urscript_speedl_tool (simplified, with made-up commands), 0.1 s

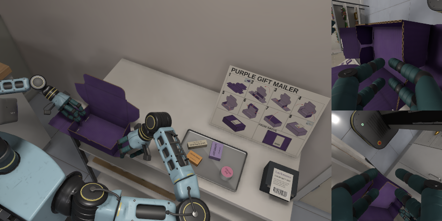R -120 880 470, -54 84 -5, -78 -53 -33, 26, tips 19 -21 131, 19 21 131, -19 21 131, -19 -21 131. L -355 948 680, 74 57 -35, -51 82 25, 4, tips 19 10 131, 19 -10 131, -19 -10 131, -19 10 132. Base. Camera 1029, 3 80 61, 100 -3 0

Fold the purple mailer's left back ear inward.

right: speedl(in_tool([0.042, -0.096, -0.047, -0.22, -0.33, 0.58]), a=5)
right: rq_move(195)
right: set_thumb([0.000, 0.000, 0.000])
right: set_index([0.000, 0.000, 0.000])
right: set_middle([0.000, 0.000, 0.000])
right: set_ring([0.000, 0.000, 0.000])
left: speedl(in_tool([0.000, 0.000, 0.000, 0.00, 0.00, 0.00]), a=5)
left: rq_move(234)
left: set_thumb([0.000, 0.000, 0.000])
left: set_index([0.000, 0.000, 0.000])
left: set_middle([0.000, 0.000, 0.000])
left: set_ring([0.000, 0.000, 0.000])
set_base([0.000, 0.000, 0.00])
